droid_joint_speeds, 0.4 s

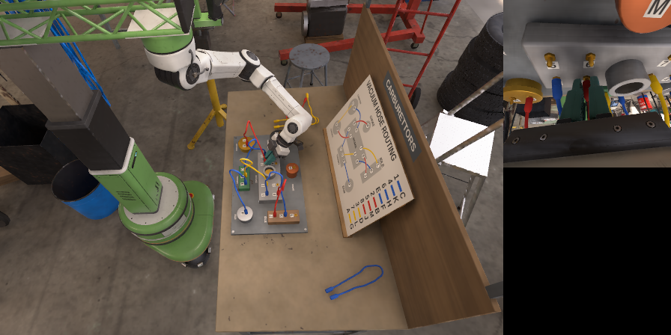R joints -59 61 117 93 -87 -86 124, 594 -23 73, -53 -14 -83, 26 -97 0, 12. Torso joints 562. Base. Camera 591 -746 1125, -5 55 -84, 100 0 -7

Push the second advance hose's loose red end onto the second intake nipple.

[0.01, -0.03, 0.02, -0.06, 0.02, 0.02, 0.04, 1.00, -0.001, 0.000, 0.000, 0.000]
